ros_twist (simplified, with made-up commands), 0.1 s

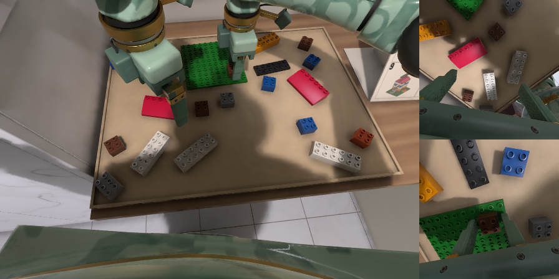R 582 -35 33, 0 -1 -100, -98 -22 0, 43. L 404 102 134, 0 -1 -100, -74 -67 1, 110. Base. Head 4 64. Camera 186 4 422, 43 3 -90, 6 -100 0

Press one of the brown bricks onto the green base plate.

right_twist: {linear: {x: -0.001, y: 0.000, z: 0.004}, angular: {x: 0.00, y: 0.00, z: 0.04}}
right_gripper: {position: 0.045}
left_twist: {linear: {x: 0.000, y: 0.000, z: 0.000}, angular: {x: 0.00, y: 0.00, z: 0.00}}
left_gripper: {position: 0.110}
cmd_vel: {linear: {x: 0.000, y: 0.000}, angular: {z: 0.00}}
head: {pan: 0.00, tilt: 0.00}
